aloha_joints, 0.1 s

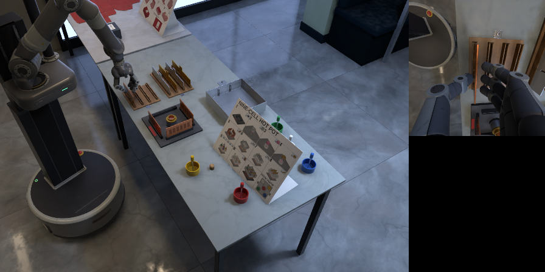R joints -52 37 26 127 -57 23 41, 172 433 896, 3 10 -99, 27 96 11, 15, tips 0 -20 176, 30 18 178, 0 18 179, -30 19 178. Torso joints 843. Base. Camera 1610 -412 2199, -48 49 -73, 71 70 0
[-0.908, 0.644, 0.457, 2.212, -0.991, 0.400, 0.712, 0.10, 0.000, -0.020, 0.176, 0.030, 0.018, 0.178, 0.000, 0.018, 0.179, -0.030, 0.019, 0.178, 0.843, 0.000, 0.000, 0.000]

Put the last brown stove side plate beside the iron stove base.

[-0.931, 0.657, 0.428, 2.212, -1.010, 0.374, 0.744, 0.10, 0.000, -0.020, 0.176, 0.030, 0.019, 0.178, 0.000, 0.019, 0.179, -0.030, 0.019, 0.178, 0.843, 0.000, 0.000, 0.000]
